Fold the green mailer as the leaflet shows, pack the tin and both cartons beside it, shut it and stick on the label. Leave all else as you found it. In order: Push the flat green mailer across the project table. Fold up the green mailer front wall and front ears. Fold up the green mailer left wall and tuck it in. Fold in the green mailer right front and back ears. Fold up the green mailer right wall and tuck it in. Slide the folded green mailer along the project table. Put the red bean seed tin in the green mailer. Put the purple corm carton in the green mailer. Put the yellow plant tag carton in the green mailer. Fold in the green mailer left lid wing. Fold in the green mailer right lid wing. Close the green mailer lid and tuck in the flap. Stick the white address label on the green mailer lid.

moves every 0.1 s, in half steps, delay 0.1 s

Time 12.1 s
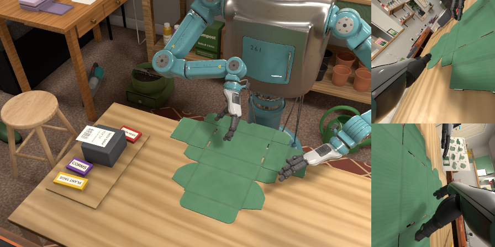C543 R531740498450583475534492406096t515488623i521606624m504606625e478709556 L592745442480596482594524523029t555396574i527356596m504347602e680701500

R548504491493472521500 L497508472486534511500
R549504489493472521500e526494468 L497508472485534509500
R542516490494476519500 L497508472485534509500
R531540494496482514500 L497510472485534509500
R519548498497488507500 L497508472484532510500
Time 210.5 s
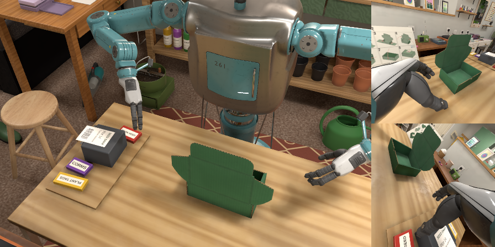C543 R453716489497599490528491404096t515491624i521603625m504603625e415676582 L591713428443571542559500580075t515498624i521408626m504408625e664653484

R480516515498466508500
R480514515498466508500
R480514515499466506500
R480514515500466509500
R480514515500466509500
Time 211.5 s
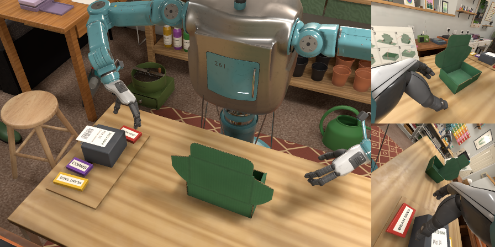C543 R442724497490598483581498442096t515489623i521605625m504605625e415671587 L591713428443571542559500580075t515498624i521408626m504408625e664653484

R487508509500478504500
hold
hold
hold
R504528511
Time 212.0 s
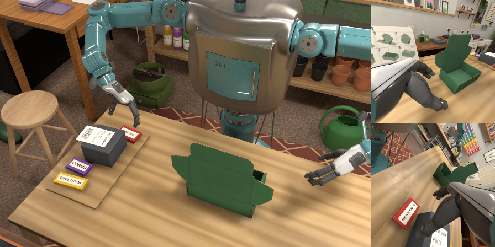C543 R440725498490598482587500450096t515489623i521605625m504605625e415672586 L591713428443571542559500580075t515498624i521408626m504408625e664653484

R509558519
R508572517
R505570509
R501562503
R500552500
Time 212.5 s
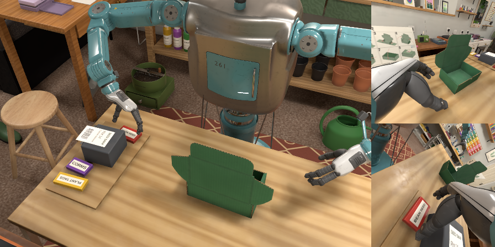C543 R441740501490598483587500450096t515489623i521605625m504605625e416676587 L591713428443571542559500580075t515498624i521408626m504408625e664653484

R499536502
R500524500
hold
R500504500
hold
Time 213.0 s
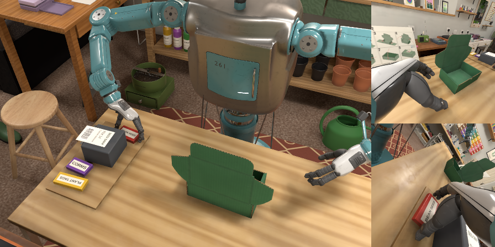C543 R441747501490598482587500450096t515489623i521605625m504605625e416678586 L591713428443571542559500580075t515498624i521408626m504408625e664653484

hold
Rt500508501i500492501m500495500
hold
Ri500494500m500495500
Rt500504500i500496500m500495500
Rt500505500i500496500m500495500
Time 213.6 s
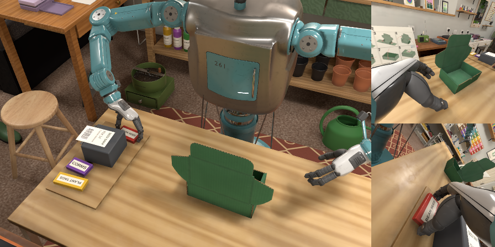C543 R441747501490598482587500450086t515497624i521596625m504599625e416678586 L591713428443571542559500580075t515498624i521408626m504408625e664653484

Rt500499500i500498500m500495500
Rt500499500i500501500m500495500
Rm500495500
Rt500502500i500499500m501500500
Rt500509501i500494501m500499500
Rt500515502i500490501m500497500
Rt500518502i500489501m500494500
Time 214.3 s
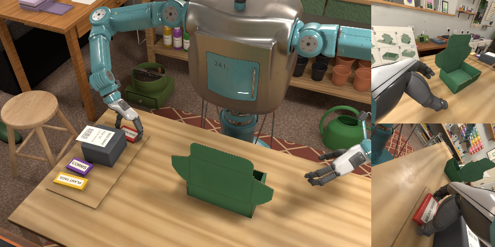C543 R441747501490598482587500450082t515498624i521594626m504595625e416678586 L591713428443571542559500580075t515498624i521408626m504408625e664653484

hold
Ri500489501m500493500
Rt501516501
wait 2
R500488500
R500472500
R500436500
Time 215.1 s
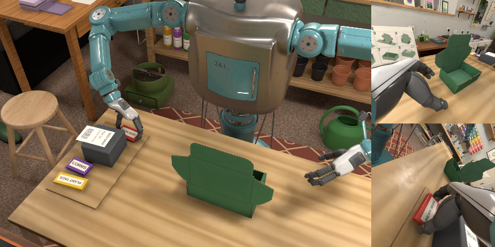C543 R441744501490598482587500450080t515499625i521594626m504594625e416677587 L591713428443571542559500580075t515498624i521408626m504408625e664653484

R503408497500498500500
R513410486
R529432469500498500500
R549462445e496544441
R566484427500498500500
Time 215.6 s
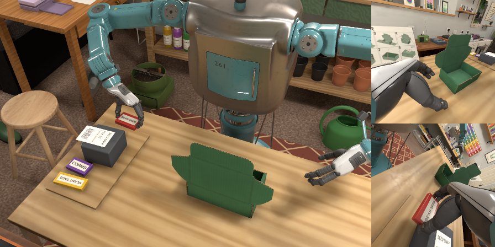C543 R447726495490598482587500451080t515499625i521594626m504594625e415677582 L591713428443571542559500580075t515498624i521408626m504408625e664653484

R573496417500496500500
R576498416
R575496418498498499500
R574496420498496499500
R576498420
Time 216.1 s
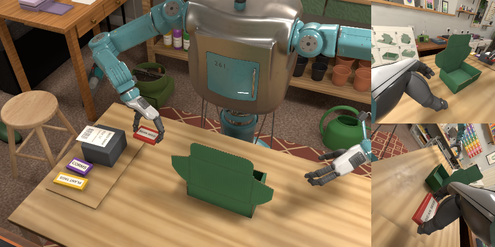C543 R469725471491598482589500454080t515499625i521593626m504594625e420692554 L591713428443571542559500580075t515498624i521408626m504408625e664653484

R579498424500496500500
R587498434
R595498447498498499500
R599500453498496499500
R599500451
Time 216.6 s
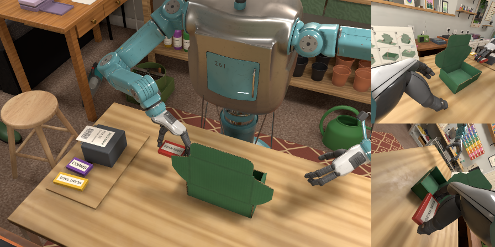C543 R490725457491598482590500456080t515499625i521593626m504594625e433697530 L591713428443571542559500580075t515498624i521408626m504408625e664653484

R596500445498498499500e561498424
R590500438497498501500
R586502432
R583504428498498499500
R580504427
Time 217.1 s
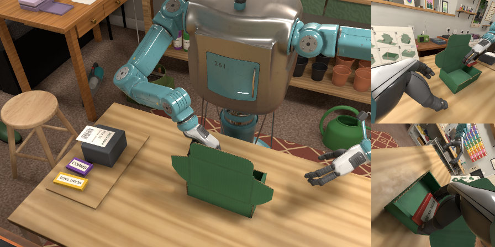C543 R514725440491598482591501458080t515499625i521593626m504594625e452695510 L591713428443571542559500580075t515498624i521408626m504408625e664653484

R575502431
R549502456
hold
hold
hold
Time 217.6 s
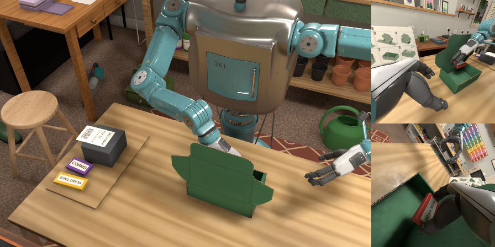C543 R525726431491598481591500458080t515499625i521593626m504594625e464692503 L591713428443571542559500580075t515498624i521408626m504408625e664653484

hold
R498526499
R496554500500502500500
R497574501
R500576500
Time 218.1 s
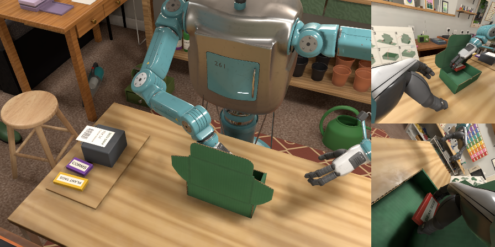C543 R524735431491598481591500458080t515499625i521594626m504594625e465697505 L591713428443571542559500580075t515498624i521408626m504408625e664653484

R500566500
R500550500
R500536500
R500524500t499516501m500494500
hold
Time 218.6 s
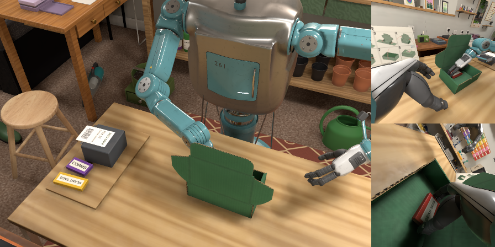C543 R524748431491598481591500458080t515499625i521593626m504594625e467702507 L591713428443571542559500580075t515498624i521408626m504408625e664653484

R500502500
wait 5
R502498501t501515501
hold
hold
hold
Rt500508501i500495501m500497500
Rt499500500i500500501m500500501
Rt500499500i500501500m500501500
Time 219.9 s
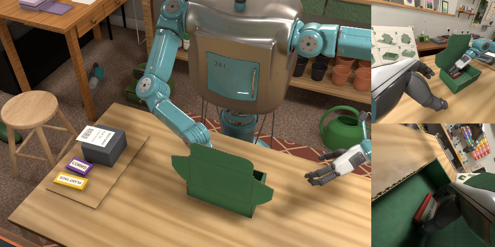C543 R524748431491598481591500458081t515498625i521594626m504595625e467702508 L591713428443571542559500580075t515498624i521408626m504408625e664653484

Rt500498500i500501500m500501500
Rt500498500i500502499m500502499
Rt500498500i500503500m500503500
Rt500495499i500504500m500507500
Ri500504500
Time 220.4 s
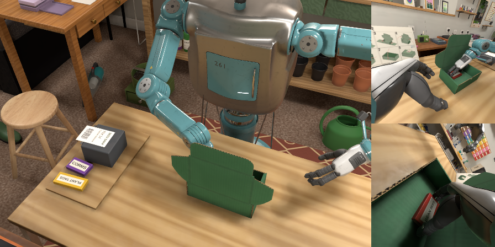C543 R524748431491598481591500458089t515494625i521598626m504598625e467702508 L591713428443571542559500580075t515498624i521408626m504408625e664653484

Ri500504500
hold
hold
Ri500501500
hold
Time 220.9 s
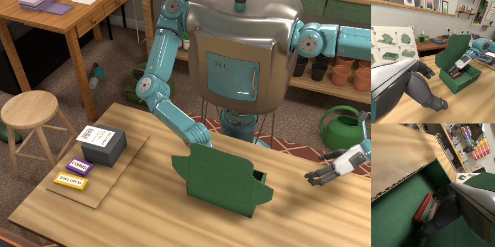C543 R524748431491598481591500458096t515491624i521601626m504603626e467702507 L591713428443571542559500580075t515498624i521408626m504408625e664653484

hold
R499454502
R498410504
R490400513e467460490
R477418527e456468500
